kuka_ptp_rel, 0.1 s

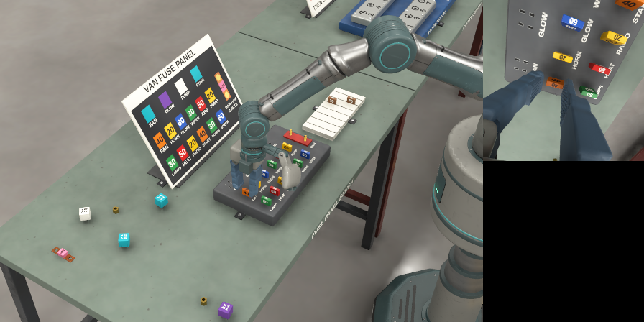R joints -20 58 71 0 51 -53, 677 233 73, 0 0 -100, -95 30 0, 34. Torso joints 240. Base. Camera 385 1492 1346, 18 -72 -67, -97 -25 0

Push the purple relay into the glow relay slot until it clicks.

PTP_REL {A1 0.00, A2 -1.12, A3 0.10, A4 0.00, A5 1.02, A6 0.00}
